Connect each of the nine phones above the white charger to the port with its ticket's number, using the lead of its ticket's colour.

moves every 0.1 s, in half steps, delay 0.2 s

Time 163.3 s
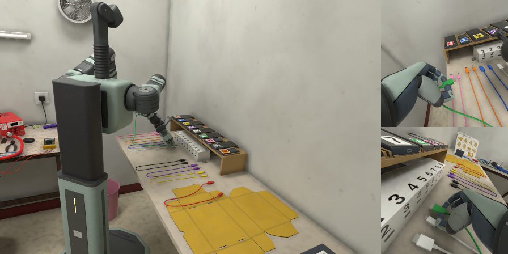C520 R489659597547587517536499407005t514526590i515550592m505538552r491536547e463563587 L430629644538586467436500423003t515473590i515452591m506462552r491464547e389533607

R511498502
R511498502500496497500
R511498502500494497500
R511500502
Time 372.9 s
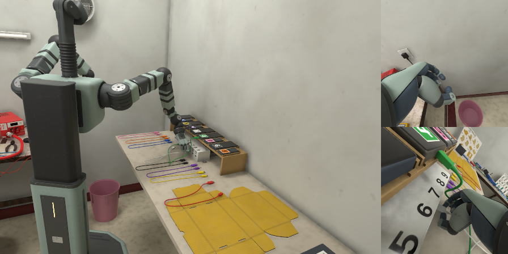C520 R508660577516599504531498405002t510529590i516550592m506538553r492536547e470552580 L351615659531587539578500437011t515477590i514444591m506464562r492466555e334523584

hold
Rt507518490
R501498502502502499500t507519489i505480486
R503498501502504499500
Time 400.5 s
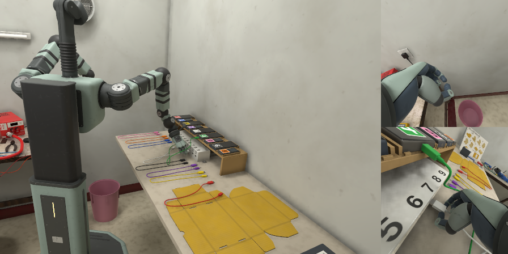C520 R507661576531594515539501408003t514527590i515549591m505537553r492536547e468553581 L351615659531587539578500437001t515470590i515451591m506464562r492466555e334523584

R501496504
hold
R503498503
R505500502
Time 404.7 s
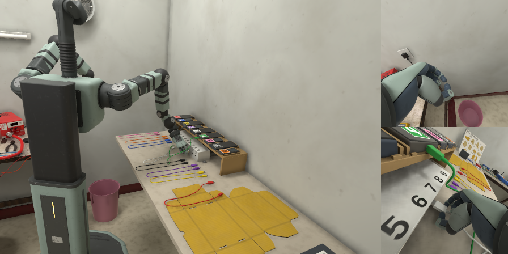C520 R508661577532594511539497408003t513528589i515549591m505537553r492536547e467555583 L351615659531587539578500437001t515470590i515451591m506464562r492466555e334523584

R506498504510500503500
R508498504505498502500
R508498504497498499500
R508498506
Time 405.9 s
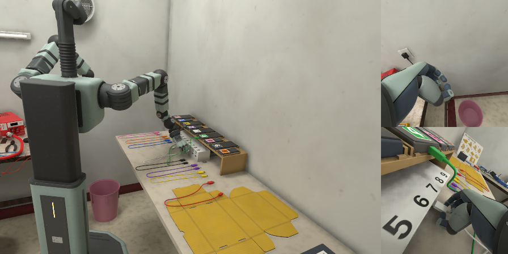C520 R508661577534594509538495408002t512529589i515550592m505537553r492536547e466556583 L351615659532587539578500437001t515470590i515451591m506464562r492466555e334523584

R513498512499498498500
R513498514
R514498516499498498500
hold
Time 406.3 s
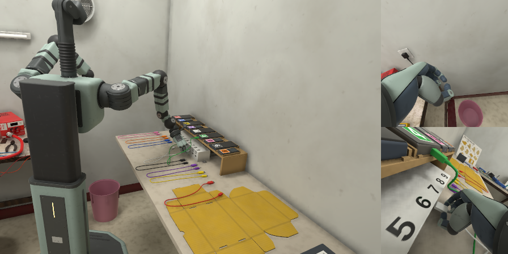C520 R509661577534594507538493408001t510530588i515550592m505537553r492536547e465557584 L351614659532586539578500437001t515470590i515451591m506464562r492466555e334523584

hold
R508496512
R507498508
R505498509
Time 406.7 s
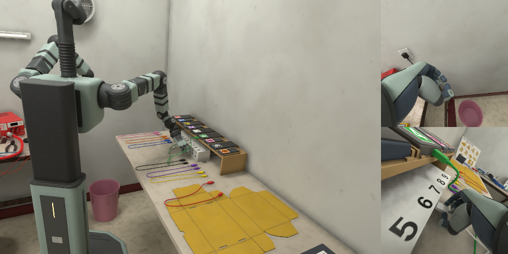C520 R509661578535594506538492408001t508530588i515551592m505537553r492536547e465558584 L351615659532586539578500437001t515470590i515451591m506464562r492466555e334523585

hold
hold
R505498507
R502498506
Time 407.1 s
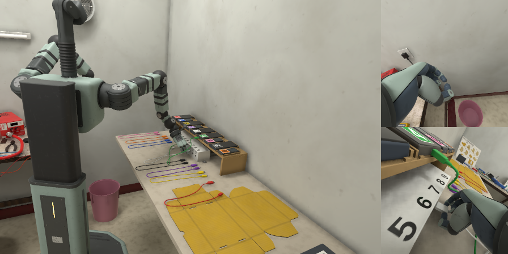C520 R509661578535594506538492408001t509530588i515550592m505537553r492536547e465557584 L351615659532587539578500437001t515470590i515451591m506464562r492466555e334523585

R501498502
R498498501
Rt507517491i504480486m500500502r500499502
Rt505504499i501494495m500499506r500499504
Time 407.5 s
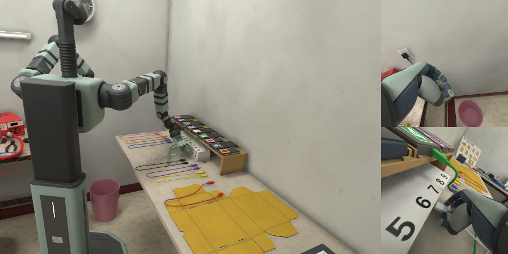C520 R509661577535593506538492408001t510530588i515550592m505537553r492536547e465557584 L351615659531587539578500437001t515470590i515451591m506464562r492466555e334523584

Rt504494502i499505499r500497506
Rt505493502i499506499m500500505r500498506
Rt504493502i499506500m500500505
R499500498t502496501r500500503
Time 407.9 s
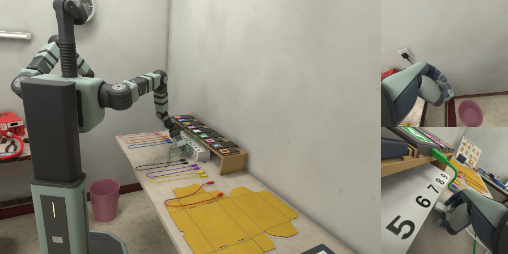C520 R509661578535593507539492408005t512527589i515553591m505536558r492534552e465557584 L351615659531587539578500437001t515470590i515451591m506464562r492466555e334523584

Rt500499500i500501500
Ri500499500
hold
R497498497502500499500
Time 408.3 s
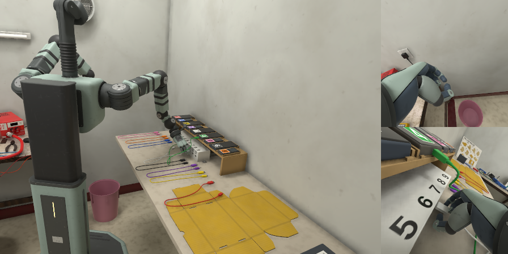C520 R509661578535593507539492408012t515522591i514557592m505536562r492533556e465557584 L351615659531587539578500437001t515470590i515451591m506464562r492466555e334523584

R492498494505498496500
R487498494510496492500
R485496493512494492500
R485496493510494492500
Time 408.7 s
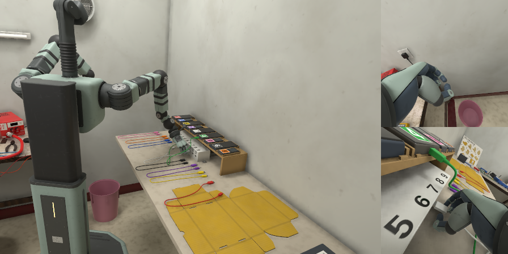C520 R508661577537593510540494408011t515522590i514556592m505536562r492534556e465556584 L351615659531587539578500437001t515470590i515451591m506464562r492466555e334523584

R485498493510496492500
R487498492510496492500
R492498494507498495500
R495498498
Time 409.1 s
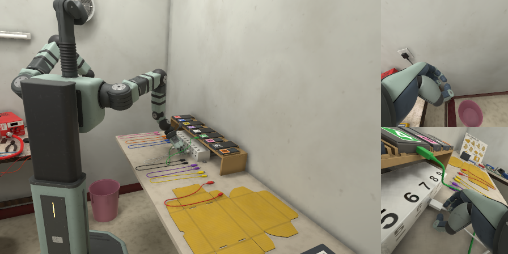C520 R506661577541590517543498410011t515522590i514556592m505536562r492534556e464555584 L351615659531587539578500437001t515470590i515451591m506464562r492466555e334523584

hold
hold
R501498496t500502500i500498500
R500498494t500505500i501495500
R500498494
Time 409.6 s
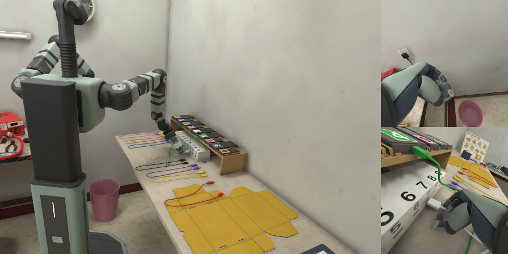C520 R505661576542588521543500410011t515522590i514556592m505536562r492534556e464555584 L351615659531587539578500437001t515470590i515451591m506464562r492466555e334523584

R501498496i501495500
Rt500502500i500496500
hold
Rt500502500
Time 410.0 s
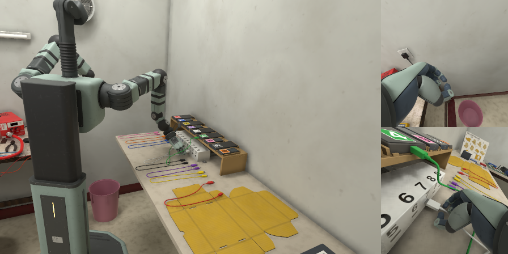C520 R505661575542588520543500410005t515526590i515552592m505536562r492534556e464555584 L351615659531587539578500437001t515470590i515451591m506464562r492466555e334523584

Rt500502500
Rt500500499i500498499
Rt501506496i502492496m500500498r500500498
R500496500t500502500i500499500m499500500r500500499
R501494502t500504499i500497499m500500499
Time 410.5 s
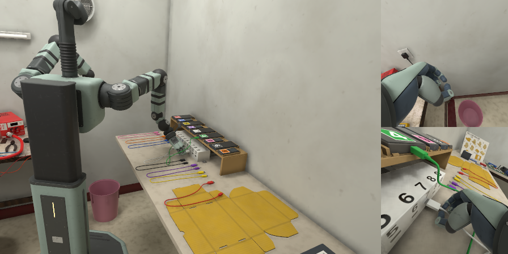C520 R505661575542588520543500410001t515529591i515549592m505536562r492534556e464555584 L351615659531587539578500437001t515470590i515451591m506464562r492466555e334523584

R501494504t500500502i499504502m500500501r500500501
R502496506
R504496505t500499502
Rt500499501
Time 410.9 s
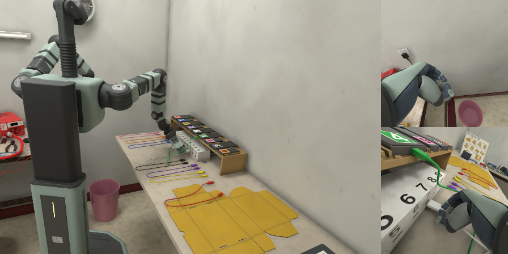C520 R506661576542588520543500410000t515531590i516547591m505536562r492534555e464555584 L351615659531587539578500437001t515470590i515451591m506464562r492466555e334523584

R503496501
hold
Rt501498501
hold
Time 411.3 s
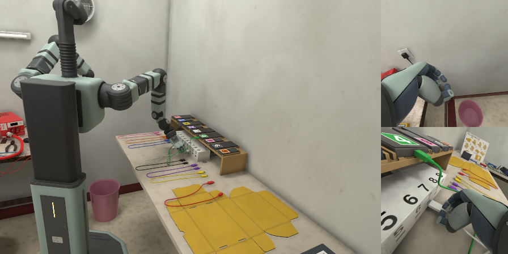C520 R506660577542588520543500410000t514531590i515549592m505536562r492534556e464555584 L351615659531587539578500437001t515470590i515451591m506464562r492466555e334523584

Rt502498501
R503498501i500499500
R503498503500502500500
R504496505500506500500
R506496506501508497500
R508498506501506497500t503498501
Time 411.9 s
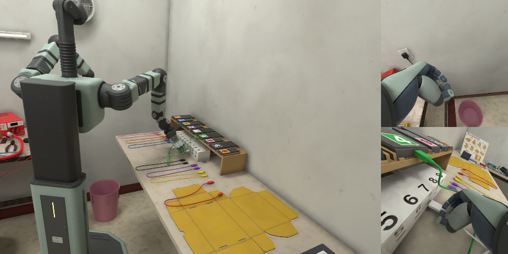C520 R506660577542588520543500410000t514531591i515549592m505536562r492534556e464555584 L351615659531587539578500437001t515470590i515451591m506464562r492466555e334523584

R511498507502506499500
R513498508502506499500
R516498509501506497500
Rt504498501
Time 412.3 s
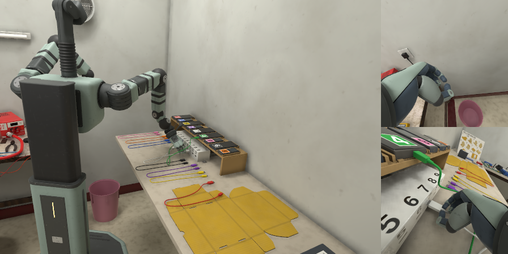C520 R506660577543588518538500407000t513531590i515549592m505536562r492534556e464555584 L350615659532587539578500437001t515470590i515451591m506464562r492466555e334523584

Ri500499500
hold
hold
R518500509502502499500
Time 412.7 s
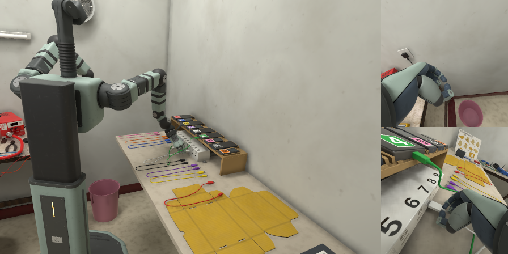C520 R506660577544588516535500406000t513530590i515549592m505536562r492534556e464555584 L350615659532586539578500437001t515470590i515451591m506464562r492466555e334523584

R520500510502504499500t505498502i500498500
R522498509501504497500
R519500506499504498500
R518498509t506498502
hold
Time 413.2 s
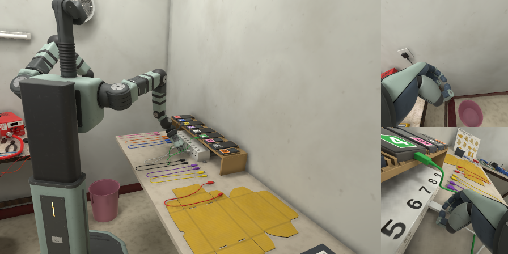C520 R507660578544588515532500405000t513530590i515549592m505536562r492534556e465555584 L350615659532587539578500437001t515470590i515451591m506464562r492466555e334523584

Rt507498502i500498499
hold
R515498507t508496502i500500499
R512500504t508494502i500501499
R506500500t509494502
R501498497502500499500t509492502i499503499
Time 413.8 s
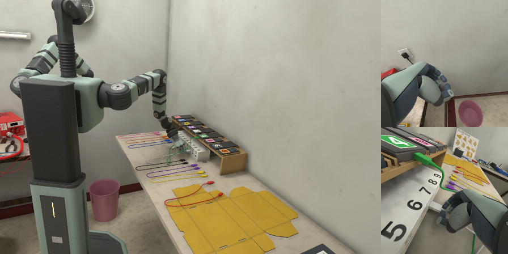C520 R507660578544588514531499405000t513531590i515549592m505536562r492534556e465556584 L350615659532586539578500437001t515470590i515451591m506464562r492466555e334523584

R494494496t509493502i500502500
R494482496t508491502i500503501
R495470498500498500500
R492462494499492503500t496499499i499503500
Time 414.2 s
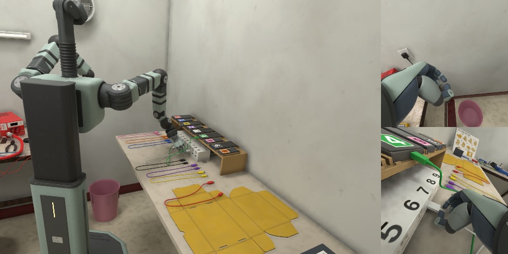C520 R506660577545588515532500405004t517527590i515551591m505536562r492534556e465555584 L351615659531587539578500437001t515470590i515451591m506464562r492466555e334523584

R490460495499484504500t493502499i499503500
R487466498498476507500t493499499i499506500
R486474503494470508500t495494499i499508500
R487478506494466508500t497491500i499510500
